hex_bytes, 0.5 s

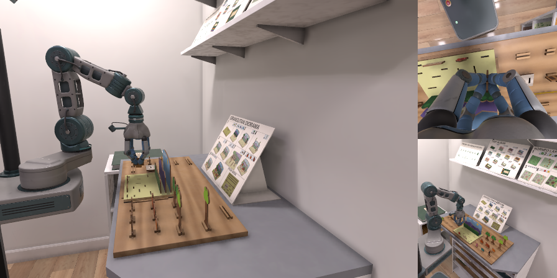R -292 310 1048, 0 100 1, 61 0 79, 5, tips 0 -13 157, 12 0 157, 0 12 157, -13 0 157. Base. Camera 410, 0 20 98, 100 -1 0

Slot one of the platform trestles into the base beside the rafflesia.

72E70A9358057F7651FFF800800800800800800800800800800800800800800800
